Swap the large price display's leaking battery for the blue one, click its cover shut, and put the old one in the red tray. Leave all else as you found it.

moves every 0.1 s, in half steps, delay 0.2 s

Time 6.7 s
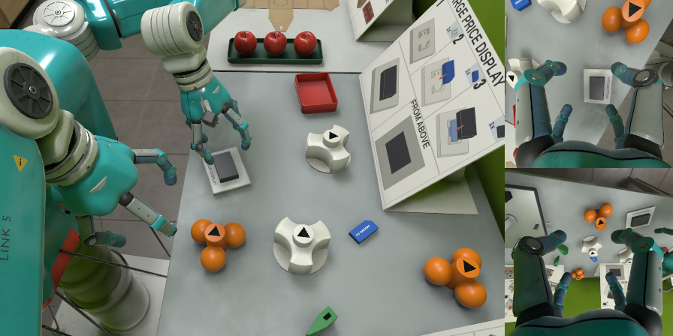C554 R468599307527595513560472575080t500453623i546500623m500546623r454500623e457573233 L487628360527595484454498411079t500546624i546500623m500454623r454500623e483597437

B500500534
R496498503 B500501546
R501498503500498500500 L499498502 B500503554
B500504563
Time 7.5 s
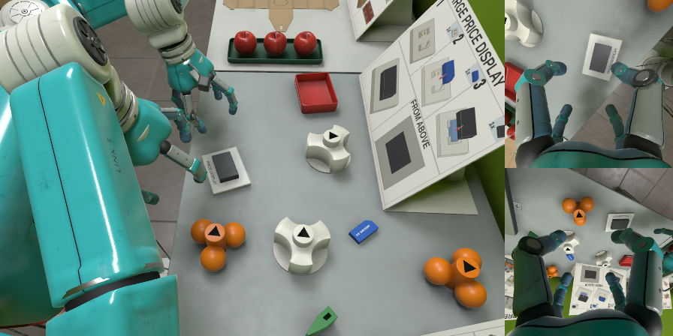C554 R473599323523595520540472587080t500453623i546500623m500546623r454500623e480573248 L479628379530595491476498403079t500546624i546500623m500454623r454500623e458597453

B501516568
B501518562
B501521556
B503523549
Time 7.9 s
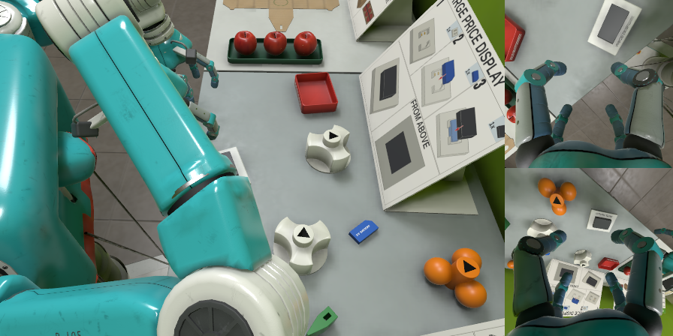C554 R475599341518595525518472594080t500453623i546500623m500546623r454500623e498573268 L467628397532595498499498400079t500546624i546500623m500454623r454500623e432597463

B504525539
B504526520
B503527505
hold
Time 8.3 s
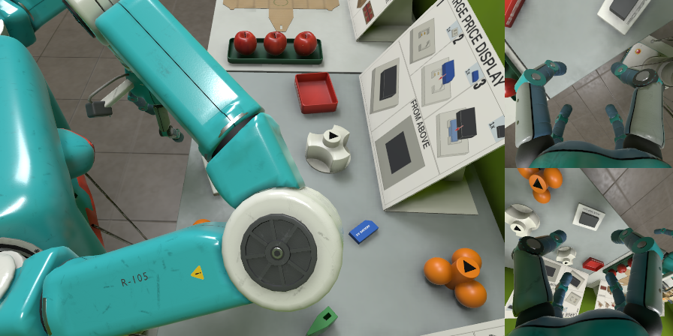C554 R474599352514595527505473596080t500453623i546500623m500546623r454500623e508573284 L459628406532595502513498401079t500546624i546500623m500454623r454500623e412596467

L498496499
hold
R501498498
hold
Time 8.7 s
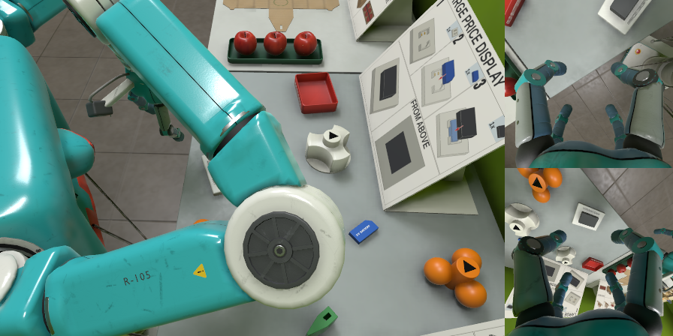C554 R474599352514595527504472596080t500453623i546500623m500546623r454500623e508573285 L459628406532595502513498401079t500546624i546500623m500454623r454500623e411596467

hold
L498498499
hold
hold
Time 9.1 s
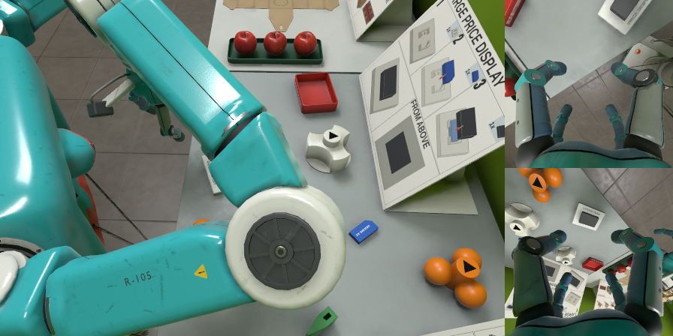C554 R474599352514595527504472596080t500453623i546500623m500546623r454500623e508573285 L459628406532595502513498401079t500546624i546500623m500454623r454500623e412596467

R502520510496494500500e499496497 L497498505 B500500500
R509546522490488502500e501506507 L496498513
R514564531487484503500 L493496519503498499500
R523576540485482504500 L498498521
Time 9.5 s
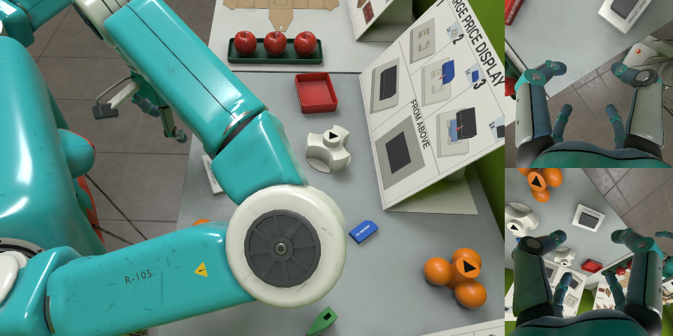C554 R474601353513596526502474596080t500453623i546500623m500546623r454500623e508573285 L459628406531595503514498401079t500546624i546500623m500454623r454500623e410597467

R526584542485482504500 L502498523502498501500
R522582542485480504500 L497498525502496501500
R518582540485480504500 L492498525
R516584539485480504500 L493498523503498499500
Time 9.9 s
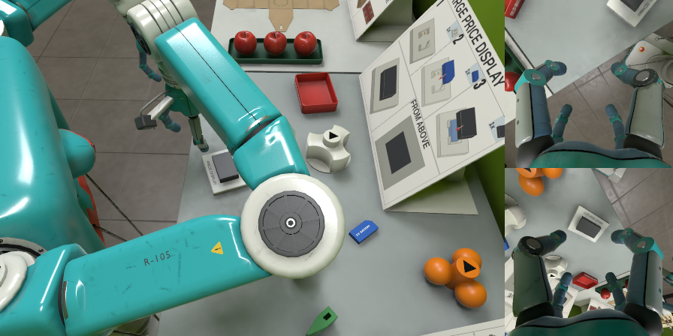C554 R480620362508599515489486598080t500453623i546500623m500546623r454500623e510581292 L458628412531595504515500401079t500546624i546500623m500454623r454500623e407597469

R516584535486480506500 L497498521
R514580527488480507500 L496498518502498501500
R507564517491484505500 L497496512
R502544510495488502500 L496496509500498500500
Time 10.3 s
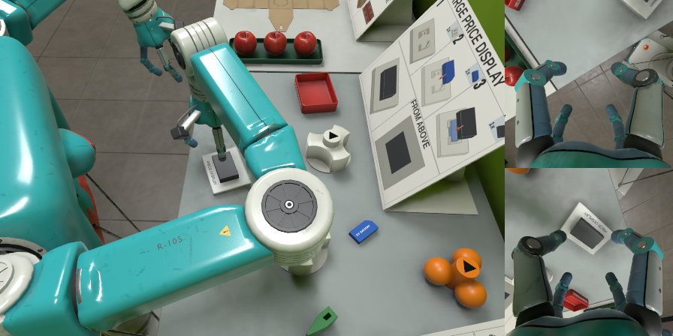C554 R484639369502600504474497597080t500453623i546500623m500546623r454500623e510593300 L458628417531595506516501401079t500546624i546500623m500454623r454500623e403597471

R500522504497494501500
L497498501
hold
hold
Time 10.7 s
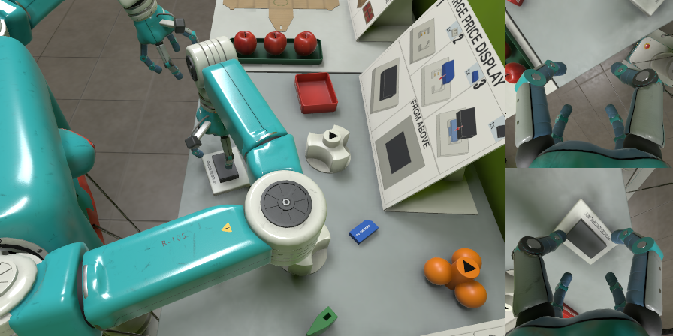C554 R485648371500600500467500594080t500453623i546500623m500546623r454500623e509599304 L457628418531595506518501402079t500546624i546500623m500454623r454500623e401597472

R499520497
R501546494500502500500
R501552494
R500544496e501522494
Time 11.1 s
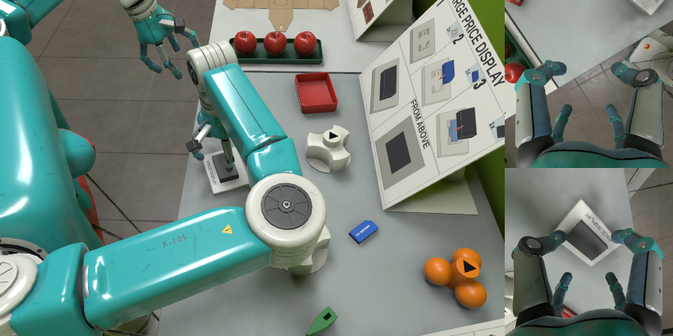C554 R485652370500600500467500594080t500453623i546500623m500546623r454500623e509600303 L457628418531595507518501402079t500546624i546500623m500454623r454500623e401597472

R499534497e500510500
R498524499e499508502
R500510500e499508502
Re499502502
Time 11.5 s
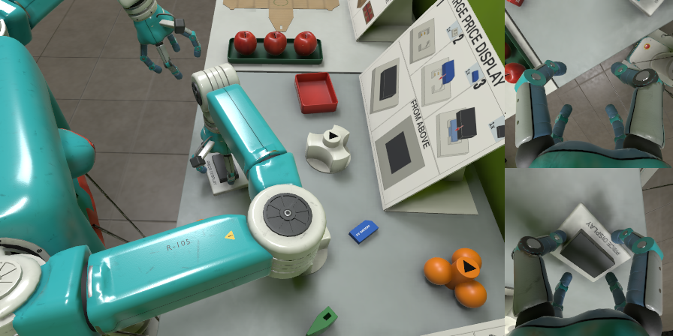C554 R485661370500600500468500595080t500453623i546500623m500546623r454500623e510605302 L457629418531595506517501402079t500546624i546500623m500454623r454500623e401597472

hold
hold
Rt500504500i496500500m500496500r504500500
Rt500512500i488500500m500488500r512500500
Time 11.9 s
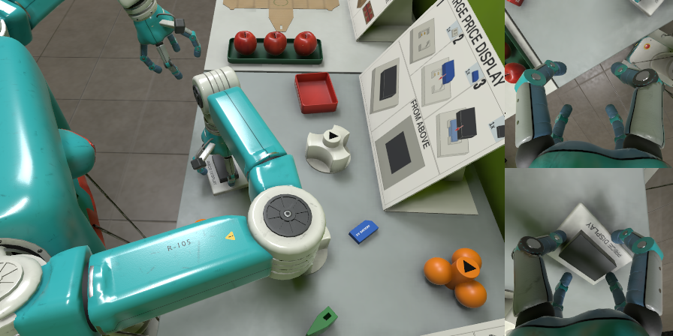C554 R485662370500600500468500595080t500453623i546500623m500546623r454500623e510606302 L457628418531595507517501402079t500546624i546500623m500454623r454500623e401597472

Rt500512500i488500500m500488500r512500500
Rt500512500i488500500m500488500r512500500
R498498499t500498500i488500500m500501500r512500500
Ri488500500r512500500
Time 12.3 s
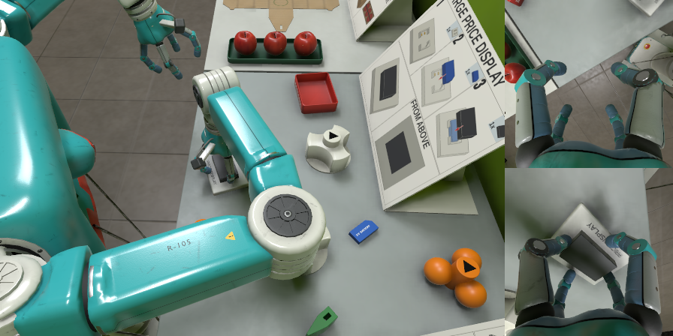C554 R485662370500600500468500595064t500461624i536500623m500539623r464500623e510606302 L457628418531595507518501402079t500546624i546500623m500454623r454500623e401597472

Rt500498499i488500500r512500500
Rt500510498i492500497m500488498r508500497
Rt500525493i474500486m500467489r525500486
Rt500536484i461500470m500453475r539500470
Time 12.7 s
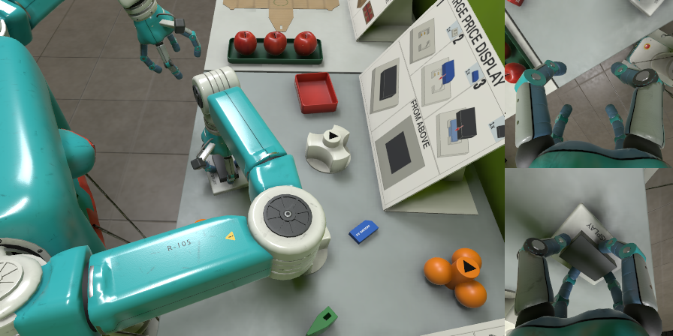C554 R485662370500600500468500595067t500460623i526500624m500540623r474500624e510606302 L457628418531595507518501402079t500546624i546500623m500454623r454500623e401597472

Rt500538481i458500466m500450470r541500467
Rt500537481i459500467m500451470
Ri459500468
hold
Rr540500469
hold
R498502499501500498500
R498508499504500497500
R499510497509502495500
